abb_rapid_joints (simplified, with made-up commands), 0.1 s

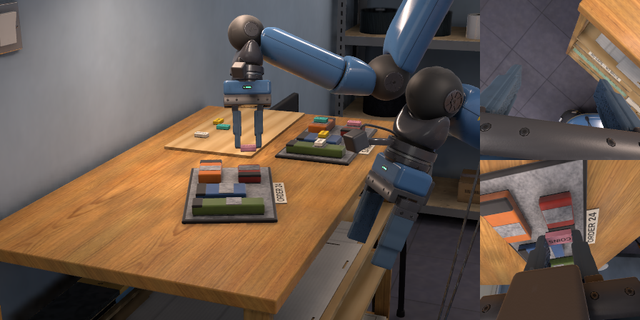R joints 12 19 97 24 -111 107, 553 -226 82, 13 37 -92, -95 33 0, 31. L joints 10 10 108 4 -96 160, 557 287 78, 39 1 -92, -17 -98 -8, 94. Torso joints 711. Base. Camera 1029 1104 512, -31 -90 -31, -94 33 -2
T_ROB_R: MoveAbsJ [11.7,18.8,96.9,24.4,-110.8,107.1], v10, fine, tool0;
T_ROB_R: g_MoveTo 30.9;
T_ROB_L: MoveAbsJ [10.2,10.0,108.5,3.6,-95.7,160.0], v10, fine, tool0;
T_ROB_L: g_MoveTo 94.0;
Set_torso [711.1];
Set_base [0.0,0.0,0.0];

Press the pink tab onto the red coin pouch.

T_ROB_R: MoveAbsJ [11.7,17.9,94.9,24.0,-108.2,105.8], v150, fine, tool0;
T_ROB_R: g_MoveTo 19.1;
